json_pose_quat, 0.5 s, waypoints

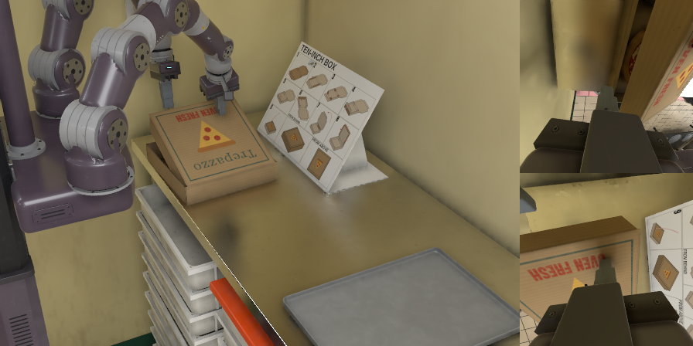R 477 202 1042, 14 34 -93, 99 3 16, 0. L 366 324 1032, 0 -22 -98, 5 -98 22, 0. Base. Camera -143 -1357 1788, 37 79 -49, 90 -43 0
{"right": {"position": [0.477, 0.202, 1.042], "rotation": [0.066, -0.673, -0.715, -0.177], "gripper": 0.000}, "left": {"position": [0.366, 0.324, 1.032], "rotation": [0.108, 0.994, 0.023, -0.002], "gripper": 0.000}, "base": [0.000, 0.000, 0.000]}

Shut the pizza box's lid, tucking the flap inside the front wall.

{"right": {"position": [0.476, 0.211, 1.032], "rotation": [0.066, -0.673, -0.716, -0.176]}, "left": {"position": [0.366, 0.293, 1.022], "rotation": [0.193, 0.981, 0.025, -0.002]}}
